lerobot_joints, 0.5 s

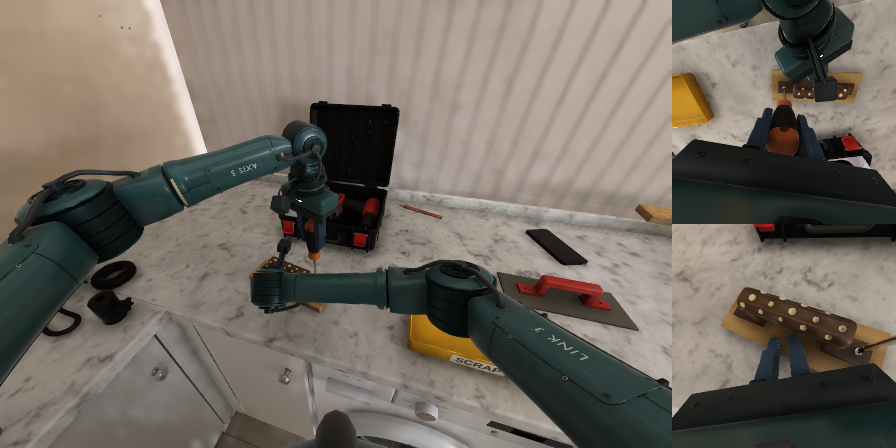R joints 69 -7 -97 71 -151 71 86, 539 136 34, 67 10 -74, 12 -99 -2, 14. L joints 90 16 -82 74 -92 97 -162, 528 50 194, 0 -1 -100, 64 77 -1, 32. Torso joints 492. Base. Head 0 35. Camera 116 0 526, 82 0 -58, 0 -100 0
{"right_j1.pos": 69.4, "right_j2.pos": -7.1, "right_j3.pos": -96.8, "right_j4.pos": 70.6, "right_j5.pos": -151.1, "right_j6.pos": 70.6, "right_j7.pos": 85.6, "right_grip.pos": 13, "left_j1.pos": 90.2, "left_j2.pos": 15.8, "left_j3.pos": -81.8, "left_j4.pos": 73.9, "left_j5.pos": -91.9, "left_j6.pos": 97.3, "left_j7.pos": -161.7, "left_grip.pos": 30, "t1.pos": 491.6, "forward.pos": 0.0, "left.pos": 0.0, "turn_left.pos": 0.0, "pan.pos": 0.0, "tilt.pos": 35.5}

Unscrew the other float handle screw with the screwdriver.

{"right_j1.pos": 68.9, "right_j2.pos": -7.3, "right_j3.pos": -96.9, "right_j4.pos": 69.6, "right_j5.pos": -150.6, "right_j6.pos": 69.8, "right_j7.pos": 85.2, "right_grip.pos": 13, "left_j1.pos": 89.3, "left_j2.pos": 16.0, "left_j3.pos": -82.2, "left_j4.pos": 73.8, "left_j5.pos": -92.3, "left_j6.pos": 96.4, "left_j7.pos": -162.3, "left_grip.pos": 0, "t1.pos": 491.0, "forward.pos": -0.1, "left.pos": 0.1, "turn_left.pos": 0.0, "pan.pos": 0.1, "tilt.pos": 35.4}
